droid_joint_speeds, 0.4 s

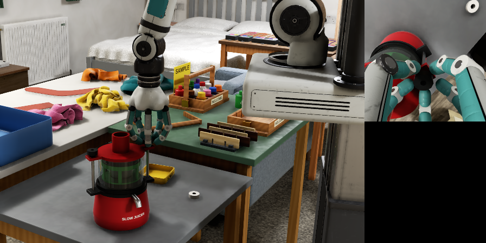R joints 8 31 132 0 17 -146, 426 -50 219, 0 0 -100, -74 67 0, 32, tips 0 -24 146, 22 -8 145, 14 19 146, -15 20 146, -23 -8 146. Torso joints 839. Base. Camera 100 1291 712, 16 -94 -31, -98 -18 3

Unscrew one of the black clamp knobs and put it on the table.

[0.00, 0.00, 0.00, 0.00, -0.02, 1.98, 0.78, 0.000, 0.000, 0.000, 0.003, 0.000, 0.001, 0.002, 0.001, 0.003, 0.000, 0.000, 0.000, 0.000, 0.000, 0.000, 0.000, 0.000, 0.000, 0.000]
